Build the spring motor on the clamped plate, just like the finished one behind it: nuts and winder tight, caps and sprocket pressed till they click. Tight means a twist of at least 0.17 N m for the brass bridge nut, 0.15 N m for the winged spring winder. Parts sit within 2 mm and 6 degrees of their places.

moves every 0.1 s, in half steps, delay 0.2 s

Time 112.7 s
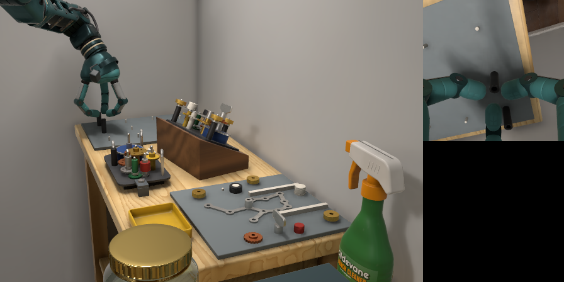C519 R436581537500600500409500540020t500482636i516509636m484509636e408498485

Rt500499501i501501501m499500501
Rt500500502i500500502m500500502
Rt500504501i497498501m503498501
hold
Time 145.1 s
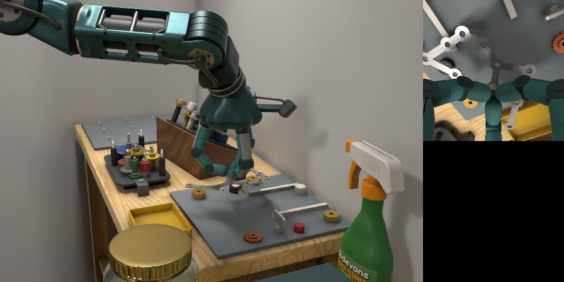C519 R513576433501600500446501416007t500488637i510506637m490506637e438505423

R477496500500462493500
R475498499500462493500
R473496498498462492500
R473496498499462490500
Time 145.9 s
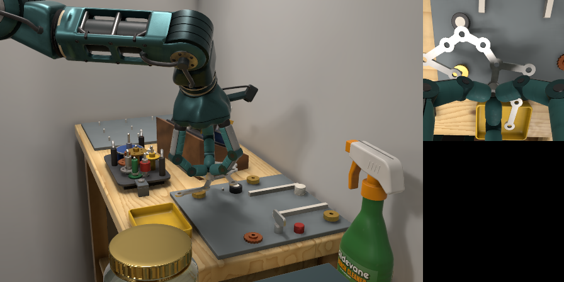C519 R504574433512599503497503400007t500488637i510506637m490506637e432507422

R475496499496464488500
R472496499496462488500
R474496500495462490500
R474496500495464490500
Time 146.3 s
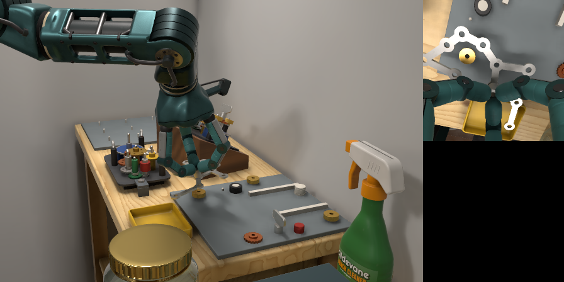C519 R499573433520598504523500403007t500488637i510506637m490506637e427508423

R476496501495464490500
R476498501493464489500
R477496502494464487500
R477496502493464489500
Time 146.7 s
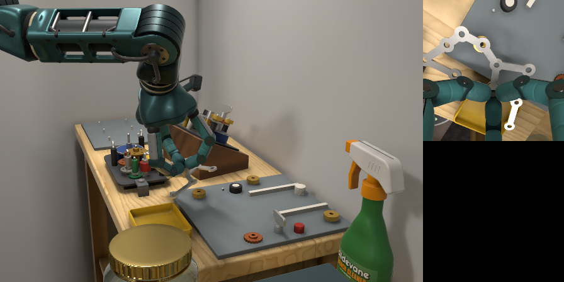C519 R494572433526596507548493412007t500488637i510506637m490506637e422509423

R477496502491464488500
R478496505491464488500
R478496505491466488500
R480496506491466488500
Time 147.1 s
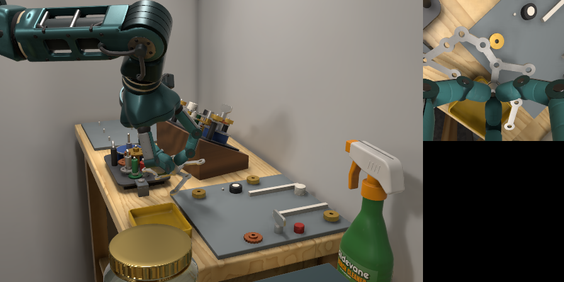C519 R489572434533594509568483428007t500488637i510506637m490506637e417509424

R481496507490464489500
R480496509490464489500
R480496509487464490500
R480496509487466490500
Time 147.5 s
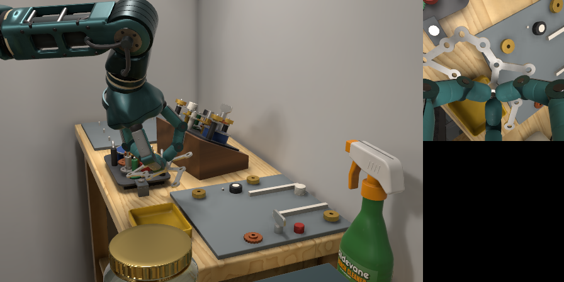C519 R485571435538591512582473449007t500488637i510506637m490506637e412510425

R482496510487466490500
R484496511488464493500
R485496512488464493500
R485496512486464492500
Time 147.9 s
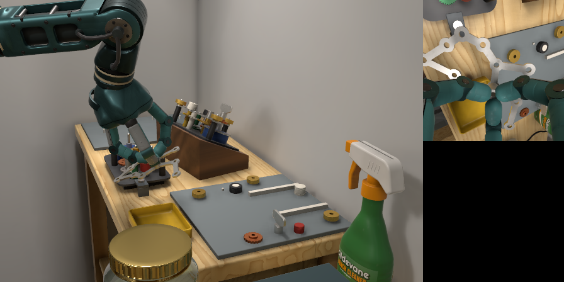C519 R481570437542590514589463473007t500488637i510506637m490506637e407510425

R485496512486464492500
R484496514485464493500
R486494515485466493500
R488494516487466494500
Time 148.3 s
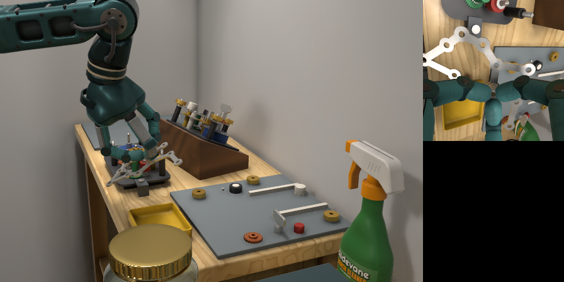C519 R478569440543589517590457501007t500488637i510506637m490506637e404510425

R488496516487464494500
R487496518485464493500
R488496519485464493500
R490496520485464493500
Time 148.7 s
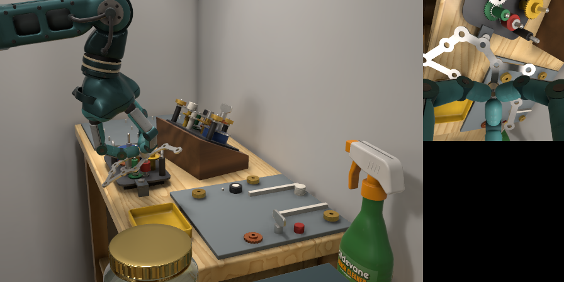C519 R476568443542589519584454528007t500488637i510506637m490506637e402509424

R492494521487464494500t500508494i491495493
R492494521488464493500
R492496521488466493500
R491496523486466492500
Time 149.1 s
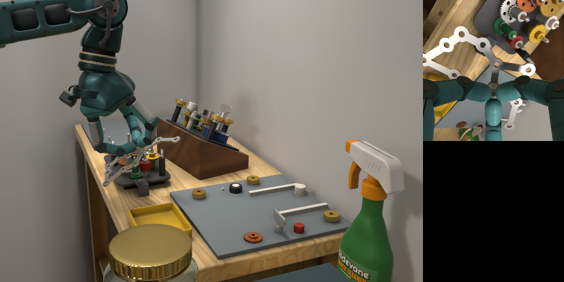C519 R473568447541589520572455553007t500488637i510506637m490506637e400509422

R493496524485464493500
R493496524485464493500
R494496525488464493500
R494496525488464493500
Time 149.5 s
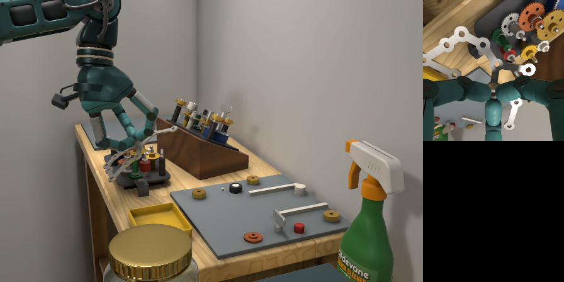C519 R472567452540589522553458573007t500488637i510506637m490506637e400509420

R496494526487464494500
R496494526487464494500
R496496526487464494500
R493496526485464493500
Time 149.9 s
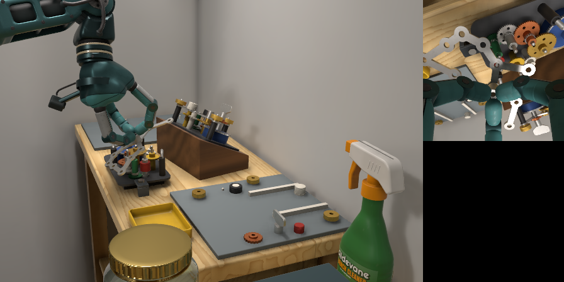C519 R471566457538589524530463588007t500488637i510506637m490506637e401509419

R495496527487464494500
R496496526487464494500
R497494524485466498500
R496494526486466501500
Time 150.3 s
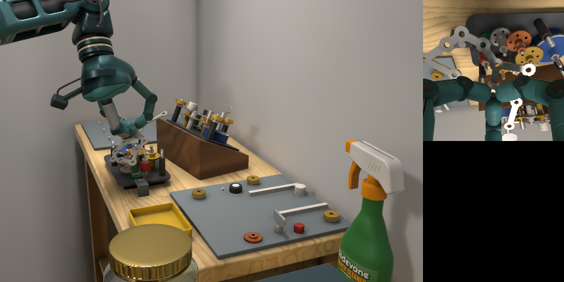C519 R469565463536590525504472596007t500488637i510506637m490506637e403509419

R497494524484468507500
R498496522479470511500
R498496522477472514500
R496496521479472515500
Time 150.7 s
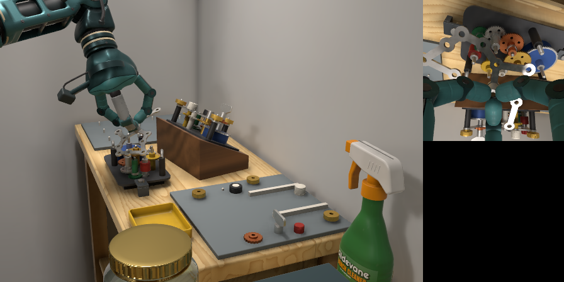C519 R468564468529593523481482597007t500488637i510506637m490506637e406510421

R498496518481470516500
R501496514482468515500
R501498510483468513500
R499498509483468513500
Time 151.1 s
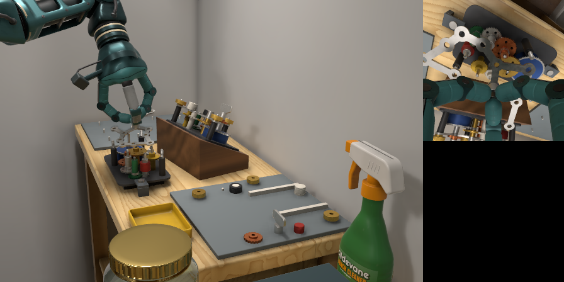C519 R468564472515598513462494592007t500488637i510506637m490506637e412510428

R499500513485468512500
R498502518488472512500
R496518521493482507500
R495532523
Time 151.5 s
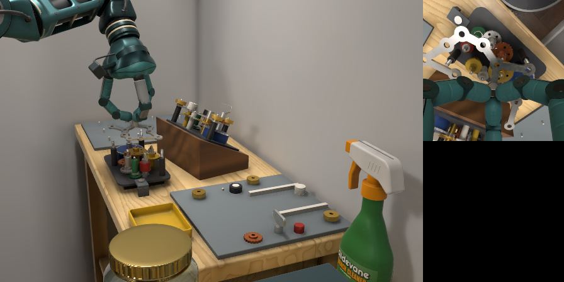C519 R467563474504600503442500582007t500488637i510506637m490506637e416509434

R496524514
R497508505
R500500500
hold
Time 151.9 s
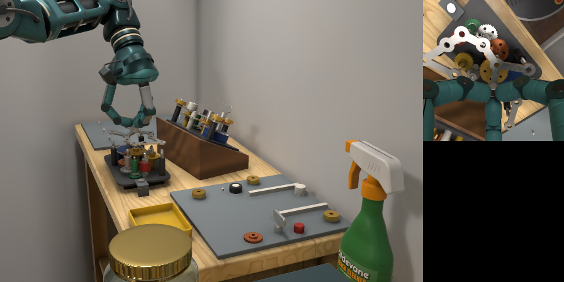C519 R467568478500600500436500577007t500488637i510506637m490506637e418509437

hold
R500504500498500499500
R500508500497500498500
R501510503497500498500
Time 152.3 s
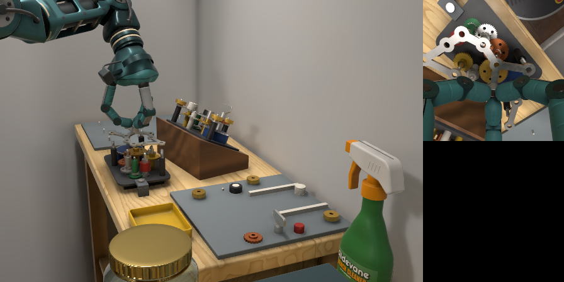C519 R467568478500600500436500577007t500488637i510506637m490506637e417509437

R502510501497500498500
R500510500
R500510500
R500510500
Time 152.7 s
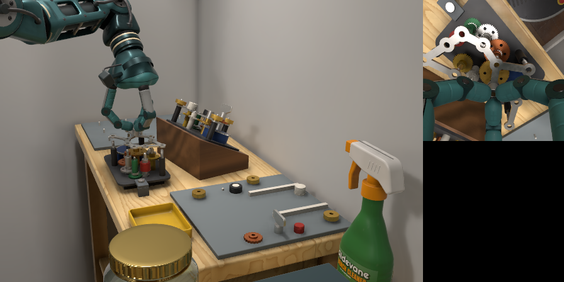C519 R467570478502600498436503577007t500488637i510506637m490506637e418508438

R500510500
R500510500
R500510500
R500510500
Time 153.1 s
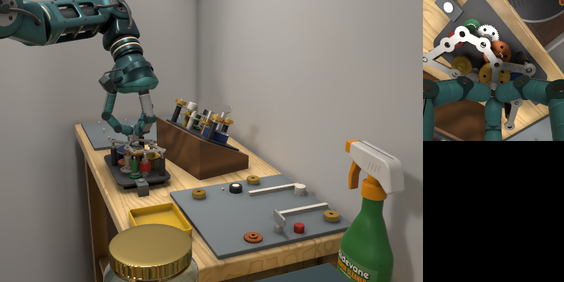C519 R467572478502600498436503577007t500488637i510506637m490506637e418508438

R500512500i492495494m511494491
R500510500
R500508500
R500508500
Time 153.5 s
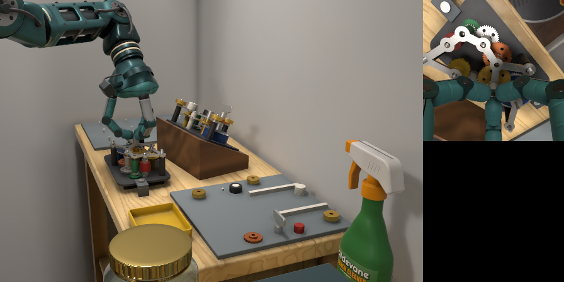C519 R467575478502600498436503577007t500488637i510506637m490506637e418508438

hold
hold
hold
hold
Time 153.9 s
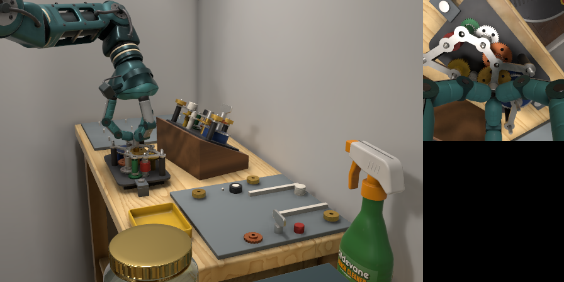C519 R467575478502600498436503577007t500488636i510506637m490506636e418508439

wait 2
R500496500
R500486500
R500478500
R500474500
R501472498
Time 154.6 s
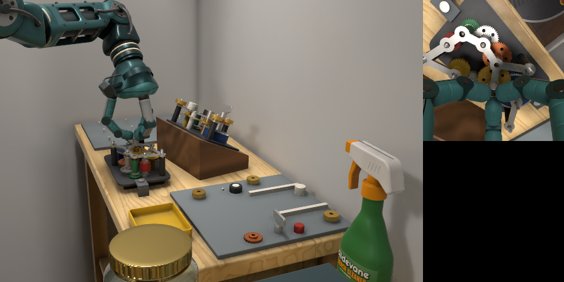C519 R467574478502600498436503577007t500488637i510506637m490506637e418508438

R501474498
R500484500
hold
hold
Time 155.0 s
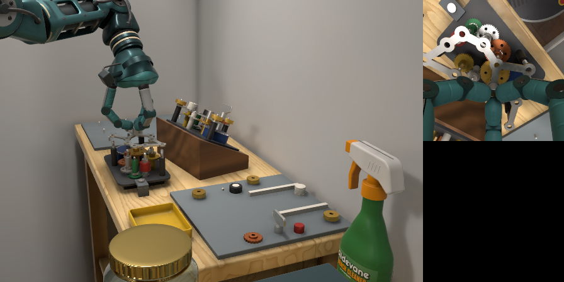C519 R467569478502600498436503577007t500488637i510506637m490506637e418508438

hold
hold
R500504500
R500508500498500499500
R500510500
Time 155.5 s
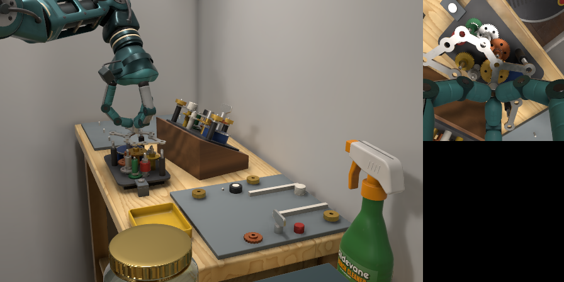C519 R467568478502600498436503577007t500488637i510506637m490506637e418508438

R499510502
R500512500
R500512500
R498510499
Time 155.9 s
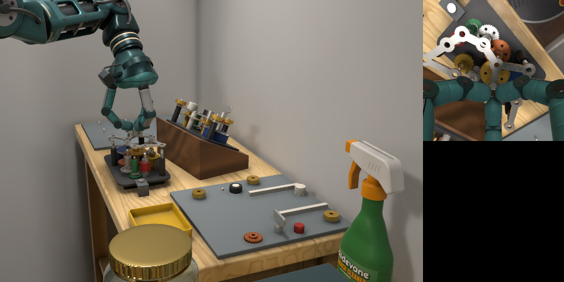C519 R467570478502600497436504577007t500488637i510506637m490506637e418508438

R500510500
R500510500
R500510500
R500510500
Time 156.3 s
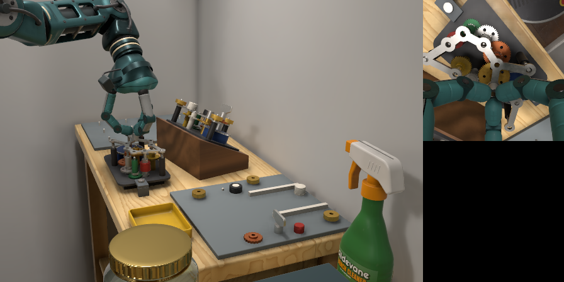C519 R467573478502600497436504577007t500488637i510506637m490506637e418508438

R500510500
R500510500
R500510500
hold
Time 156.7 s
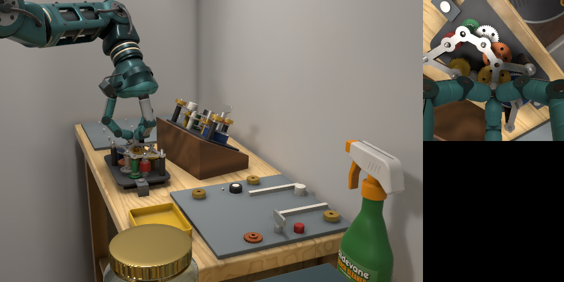C519 R467575478502600497436504577007t500488637i510506637m490506637e418508439

R500502500
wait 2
Rt500504497i496498498m506497496
Rt500499500i499500500m501500500
Ri501500500m499500500
Rt500498500i502501500m498501500
Rt500497500i503502500m497502500
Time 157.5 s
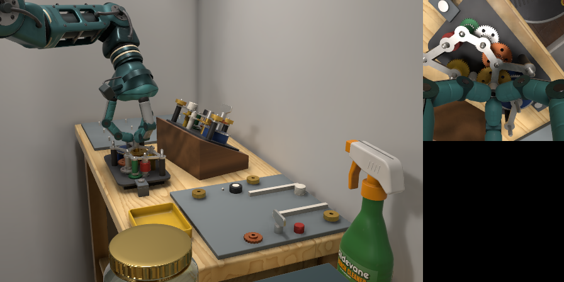C519 R467576478502600497436504577007t500488637i510506637m490506637e418508439

Rt500497500i503502500m497502500
Ri503502500
hold
R505490496t500496500i504502500m496502500
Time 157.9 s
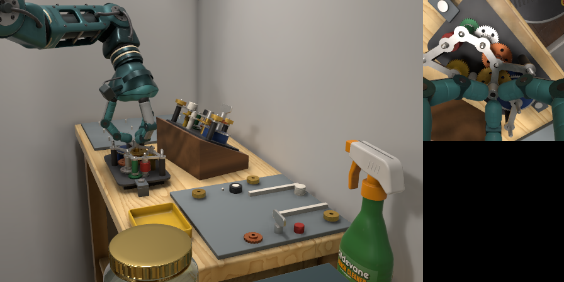C519 R467576478502600497436504577013t500484637i513507637m487507637e418508439

R513472487500498500500t500490500i508505500m491505500
R531470470499484502500m491505500
R550486449501464503500
R568502432501450503500
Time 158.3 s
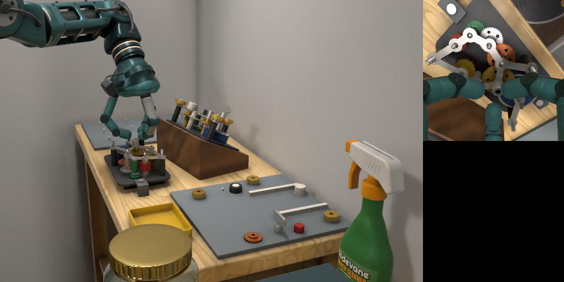C519 R468573476502600497435504576026t500478637i518511637m482510636e418508438

R579508422502444501500
R584508418502444501500
R585508416502444501500i501500499
R578512423502446501500
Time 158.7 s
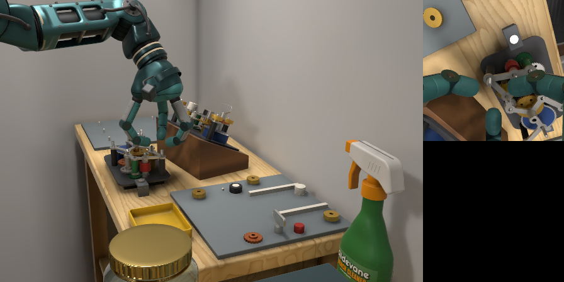C519 R482573462500600498413501549035t500474636i522513637m477513637e416509431

R568518436503450499500
R550526453501464498500
R530540471501482498500
R514538485
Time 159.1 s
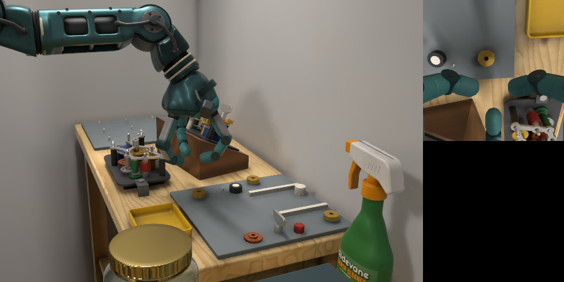C519 R497576447499600500401499515035t500474637i523513636m477513637e418509428

hold
R500504500
hold
hold
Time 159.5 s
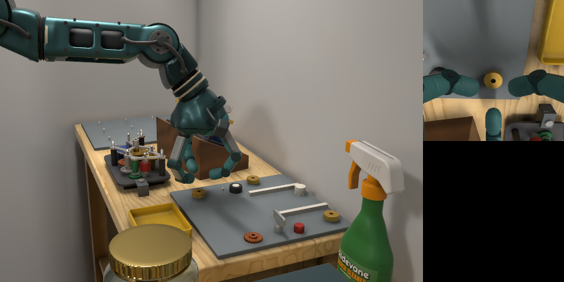C519 R500581445500600500401500510035t500474637i523513636m477513637e421509428

R500518500t500501500i499500500m501499500
R500534500t500503499i496498499m504498498
R500540500t500501500i499500500m501499500
R502534501t500503499i496498498m504498498
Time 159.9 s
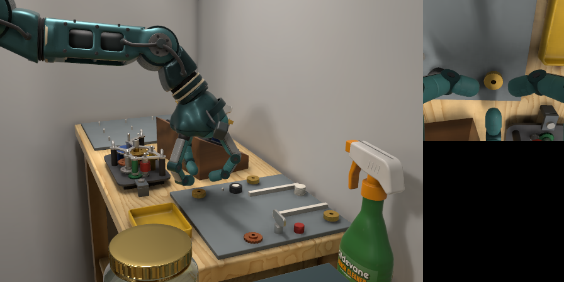C519 R500584445500600500401500510035t500474637i522513636m478513637e421509428

R500520500t500500501i500500501m500500501
Rt500501499i497499499m502499499
Rt500499500i501501501m499501501
Rt500502500i498499501m502499501
